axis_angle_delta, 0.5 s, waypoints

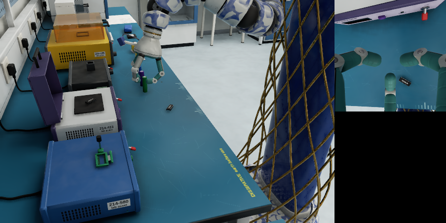R 584 22 923, 31 14 -94, -59 -75 -30, 31, tips 0 -23 133, 21 12 132, -20 12 133. Camera 729 915 1328, -22 -84 -50, -97 26 -1

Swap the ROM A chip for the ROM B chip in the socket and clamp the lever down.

position: -10.1 -1.1 -5.0; rotation: -0.45 0.81 0.38 16.1; gripper: 3.1; thumb: 0.0 0.0 0.0; index: -0.1 -0.1 0.1; middle: 0.0 0.0 0.0
